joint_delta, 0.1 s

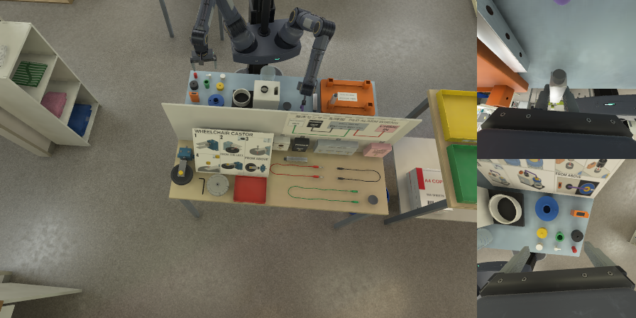R joints -15 4 -38 92 -16 77 -20, 373 -414 253, 0 0 -100, 0 -100 0, 110. L joints -6 57 0 77 -26 92 0, 432 200 49, -60 26 -75, -40 -92 0, 25. Torso joints 479. Base. Camera 1451 -338 1570, -36 3 -93, 12 99 -1

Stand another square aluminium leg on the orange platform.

L507419499530492492481475 B500500500
